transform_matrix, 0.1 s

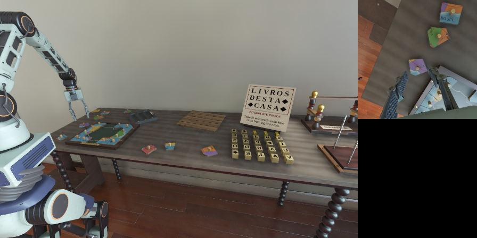R 539 -10 74, 0 0 -100, 40 -92 0, 63. Base. Camera -556 -602 488, 91 -5 -42, -9 -99 -7
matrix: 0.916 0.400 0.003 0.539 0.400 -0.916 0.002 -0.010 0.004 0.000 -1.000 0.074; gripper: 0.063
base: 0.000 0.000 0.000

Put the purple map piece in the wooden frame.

matrix: 0.916 0.402 0.005 0.539 0.402 -0.916 0.002 -0.011 0.005 0.000 -1.000 0.051; gripper: 0.031
